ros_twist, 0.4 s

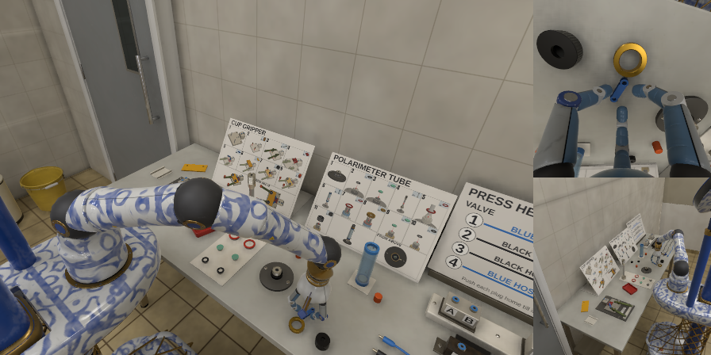R 378 -457 826, 2 9 -100, 32 94 9, 34, tips 0 -25 146, 22 13 146, -22 13 147. Base. Camera -117 -667 1631, 66 49 -57, 61 -79 2

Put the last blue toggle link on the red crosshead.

twist: {linear: {x: 0.001, y: 0.001, z: -0.022}, angular: {x: 0.00, y: 0.00, z: 0.00}}
gripper: {position: 0.034}
thumb: {thumb_x: 0.000, thumb_y: 0.000, thumb_z: 0.000}
index: {index_x: 0.000, index_y: 0.000, index_z: 0.000}
middle: {middle_x: 0.000, middle_y: 0.000, middle_z: 0.000}
cmd_vel: {linear: {x: 0.000, y: 0.000}, angular: {z: 0.000}}
